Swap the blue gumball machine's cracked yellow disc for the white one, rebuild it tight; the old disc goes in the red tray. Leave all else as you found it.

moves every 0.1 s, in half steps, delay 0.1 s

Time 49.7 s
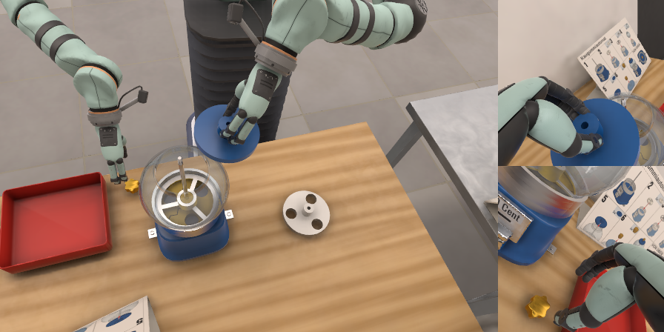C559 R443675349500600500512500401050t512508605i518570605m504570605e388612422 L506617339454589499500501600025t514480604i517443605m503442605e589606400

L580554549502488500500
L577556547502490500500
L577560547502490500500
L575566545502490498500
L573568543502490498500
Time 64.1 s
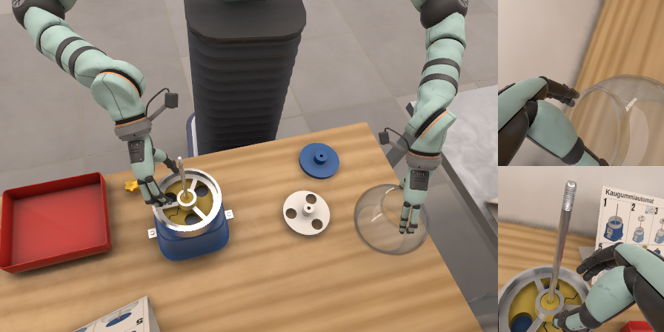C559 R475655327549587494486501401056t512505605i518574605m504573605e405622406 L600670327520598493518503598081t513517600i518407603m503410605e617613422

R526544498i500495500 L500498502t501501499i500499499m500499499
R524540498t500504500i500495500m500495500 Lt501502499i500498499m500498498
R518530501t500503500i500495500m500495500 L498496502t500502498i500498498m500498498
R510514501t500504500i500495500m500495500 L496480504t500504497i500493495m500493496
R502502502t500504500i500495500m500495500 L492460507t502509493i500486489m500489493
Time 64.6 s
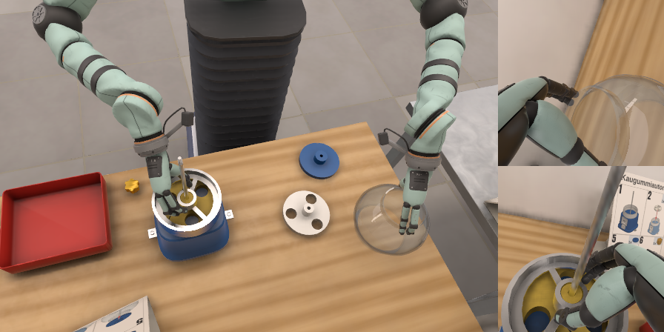C559 R481665326549587494486501401043t513510605i518566605m504566605e411627406 L600670327520598494517503598081t513520598i518405602m503407603e617613422

Rt500504500i500495500m500495500 L484450507500498502500t498506496i500488491
Rt500504500i500495500m500495500 L476452508500496504500t500499501i500503501m500504503
Rt500501500i500495500m499500500 L459464509499492514500t499488507i500516509m500512507
Rt500504499i500498499m500499499 L443478512500486524500i500515509m500512507
Rt501511498i500495499m500497499 L429494515500482528500t500490505i500514506m500513503
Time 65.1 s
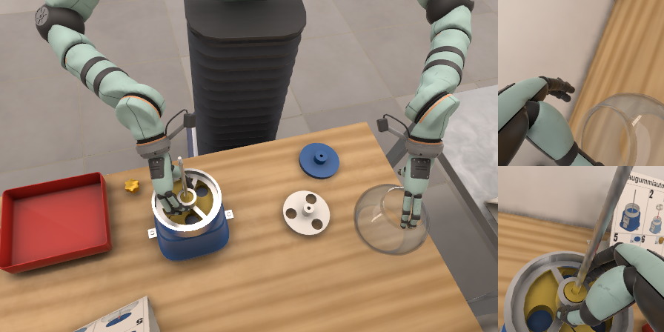C559 R481665326549587493486500401036t513512605i518561606m503562606e411627406 L592660329512599494512505599081t512520599i518405601m503406603e619612422

Rt501517497i500492498m500494498 L419508520500482532500i500513503m500512501
Rt501517497i499490498 L419518522498482532500t500497502m500511501
Rt501517497i499489498m500493499 L425526523498482532500t500495502i500509500m500512500
Rt501514498i499491498 L437532522498482532500t500490502i500510500m500512500
Rt501511498i500492499m500495499 L449538522500480532500t500488502i500511500m500505500
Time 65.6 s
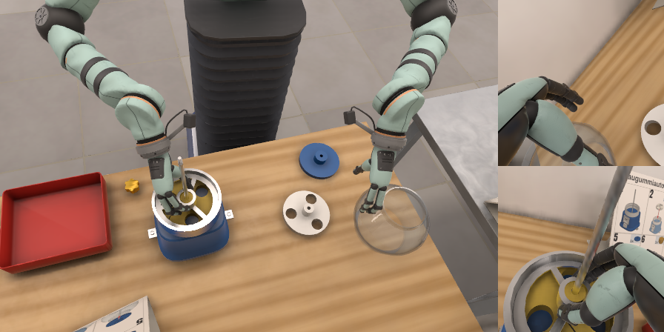C559 R481665326549587493486500401033t513515604i518560605m503561605e411627406 L570664333484598493493506600075t512510603i517422605m503424605e613623425

Rt501512498 L465542520500480532500t500489501i500506500m500505500e484538523
L479542517498482532500t500488500i500504500
L489542513498482532500t500494500i500501500m500501500
L495542508498484528500t500496500i500505500m500502500
L494538504499490516500i500501500m500501500
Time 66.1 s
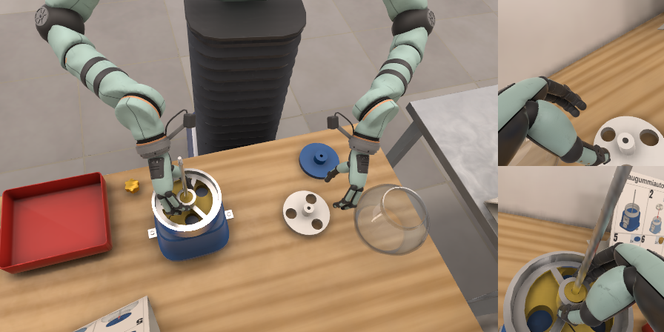C559 R481665326548587493486500401034t513514604i518560606m503561605e411627406 L562676337457589487474501596052t512495605i517431605m503430605e608632432

L492532503498496506500t500496500
L494518500t500496500
L498504502500500500500t500495500i500503500m500502500
Lt500499500i500499500m500501500
Lt500499500m500499500
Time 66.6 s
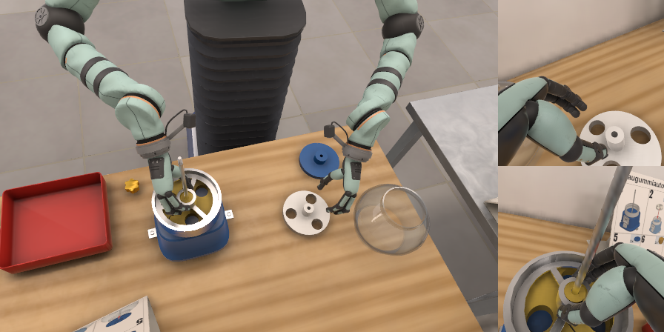C559 R481665326549587493486500401034t513514604i518560606m503561605e411627406 L561683337453587486471500596045t512490605i517433605m503432605e606635433

Lm500499500
hold
L498498500
hold
hold
L500496502
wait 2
R500478502
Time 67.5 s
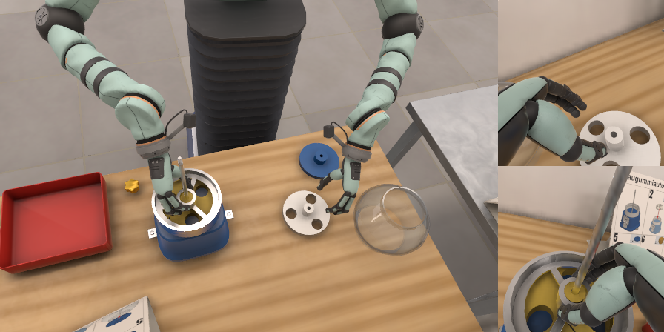C559 R481665326549587493486500401034t513514604i518560606m503561605e411627406 L561683337453587486471500596046t513490605i517431605m503431605e606635433

R500456502
R500432502e487470483
R500414502e484462477
R500404502t501514498i499491498m501494499e486458475
R500400502t501516497i499490497m501494498e490456473
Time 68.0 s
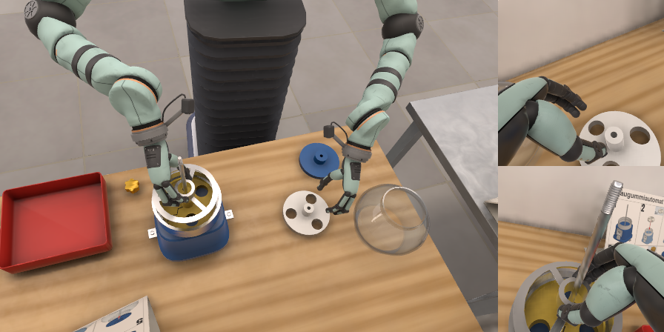C559 R481650326549587493486500401034t513514604i518560606m503561605e407619402 L561683337453587486471500596046t513490605i517431605m503431605e606635433

R500400502500500500500t502517497i499489497m501493498e492452472
R500402502
R500408502
R502416502
R504428504
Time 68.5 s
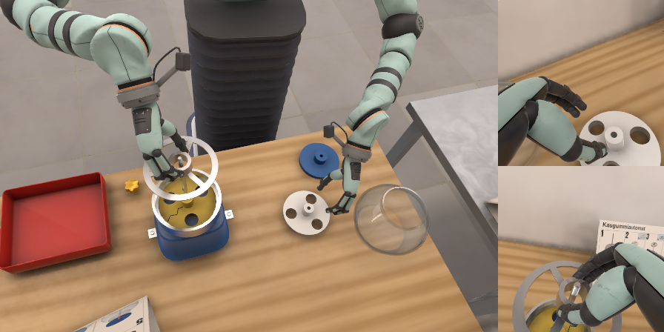C559 R481624326548587493485500401033t513514605i517559605m504561605e405607395 L561683337453587486471500596046t513490605i517431605m503431605e606635433

R507438508500498500500
R519452519500492500500
R536466534500488500500
R553488546500486500500
R566510558500482500500
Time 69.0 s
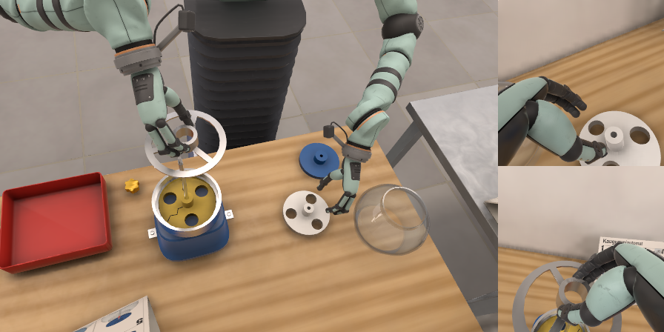C559 R485612330549587495490500400033t513514605i517559605m504561605e406601392 L561683337453587486471500596046t513490605i517431605m503431605e606635433

R570530561500482500500
R568550559500484500500
R560564556500486500500
R554572552500488498500
R547580547502488498500
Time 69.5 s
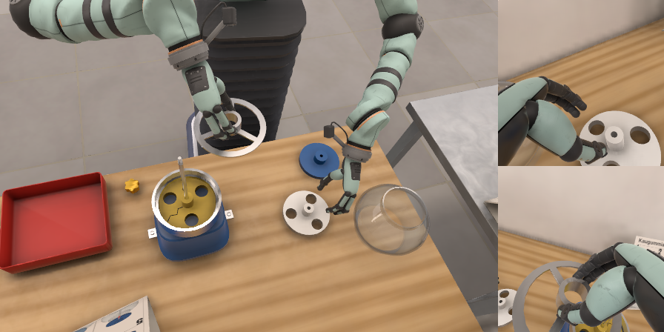C559 R505625347548587503506500400033t513514605i517559605m504561605e415613392 L561683337453587486471500596046t513490605i517431605m503431605e606635433

R541586541502488500500
R537590538500490500500
R532594534500490500500
R526596530500490500500
R522596525498490500500
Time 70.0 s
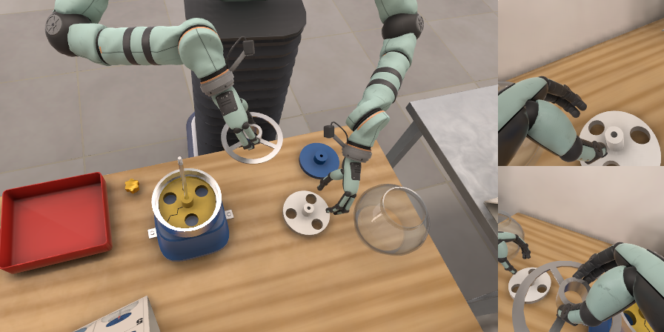C559 R516651357548587509517501401033t513514605i517559605m504561605e421628400 L561683337453587486471500596046t513490605i517431605m503431605e606635433

R519598521500490500500
R515602519500492500500 L498498502
R511602515500492500500 L490512501
R507600512500494498500 L482526497t500497500i500503500m500503500
R503588508e515520519 L476538496t500495500i500505500m500505500
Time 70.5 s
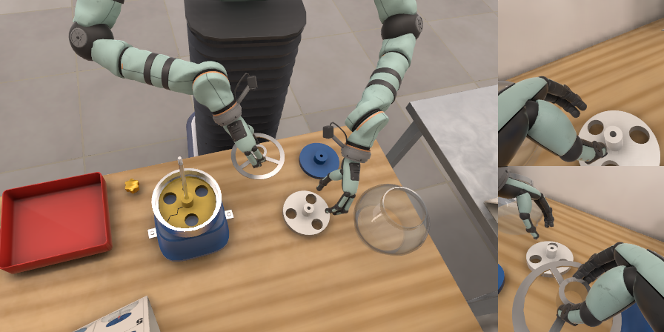C559 R521679362547587513525501403033t513514605i517559605m504561605e426638409 L560685337453587486471500596046t513490605i517431605m503431605e603636432

R498572504 L472544496i500505500m500505500
R498556500 L476540498t500495500i500505500m500505500
R498542500 L482528499t500496500i500505500m500505500
R498528502 L490514501t500496500i500505500m500505500
R498518502 Lt500496500i500504500m500505500
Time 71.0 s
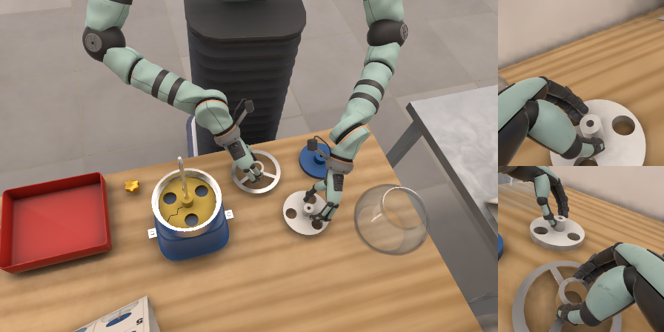C559 R521697363548587513526501403033t513514605i517559605m504561605e429642412 L554695336453587486471500596032t513484605i517439605m503439605e596639430

R498508502 Lt500495500i500504500m500505500
Lt500495500i500505500m500505500
R500496500 Lt500495500m500505500
Lt500495500i500505500m500505500
Rt500517496m500494498 Lt500497499i500501499m500501499
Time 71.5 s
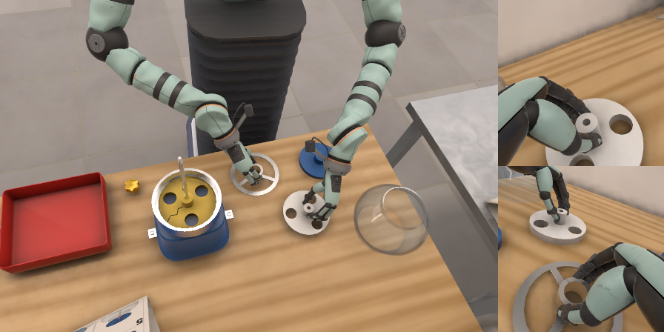C559 R521699363547587513526501403033t513514605i517559605m504561605e430642412 L554696336453587486471500596021t513478605i517444605m503445606e596639430

Lt501491497i500505498m500502498
Lt501484495i500508497m500504498
Lt501483495i500509497m500505498
Li500510497m500506498
R498498502 Lt501485496
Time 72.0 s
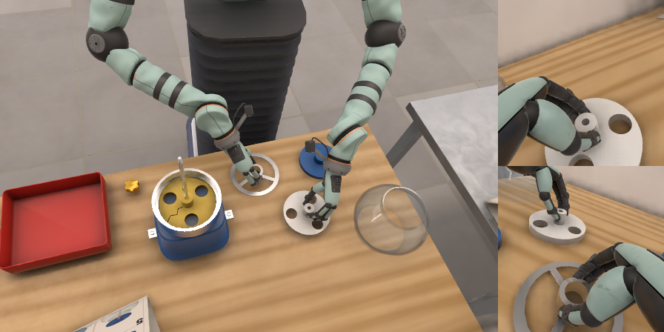C559 R521699363547587513526501403033t512514604i517559605m503561605e430642412 L554696336453587486471500596018t513476604i518446605m503445605e596639430

hold
R498496502t502517497
hold
hold
R500498502500498500500t501509499i500495499m500497499
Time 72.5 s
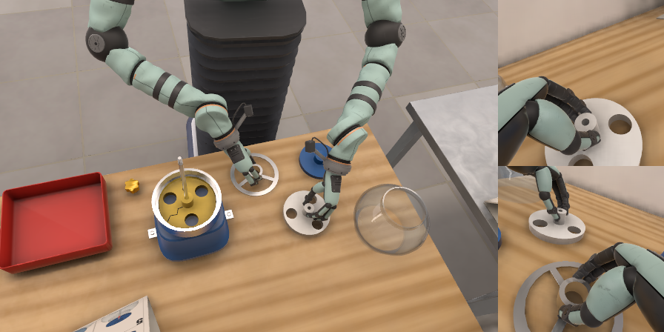C559 R520699363547587513526501403033t512514604i517559605m503561605e430642412 L554696336453587486471500596018t513476604i518446605m503446605e596639430

Rt499500500i500499500m500500501
Rt500499500i500501500m500501500
Rt500499500i500502500m500502500
Rt500499500i500502500m500502500
R498494500t500498500i500503500m500503500
R490480499t501492500i500510500m500509500
